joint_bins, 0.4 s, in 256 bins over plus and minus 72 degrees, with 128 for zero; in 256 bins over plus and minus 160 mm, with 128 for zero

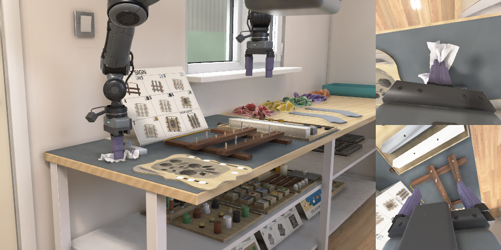R joints 95 103 -106 128 -82 -8 -130, 254 -481 251, 0 0 -100, -91 42 0, 94. L joints 69 -2 -117 45 -57 3 25, 525 45 17, -1 0 -100, 88 -47 0, 3. Torso joints 592. Base. Camera -278 1056 354, 47 -86 -19, -88 -48 0

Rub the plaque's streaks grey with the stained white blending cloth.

128 128 128 128 128 128 128 254 138 135 130 150 123 125 137 11 128 128 128 128
